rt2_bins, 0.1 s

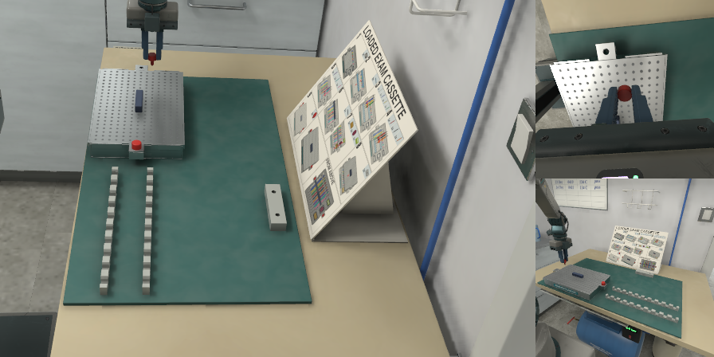R 495 302 112, 0 0 -100, 100 -2 0, 18. Base. Camera 492 -1229 949, 16 78 -61, 99 -12 10

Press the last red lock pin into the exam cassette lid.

0 123 137 124 128 128 128 255 128 128 128
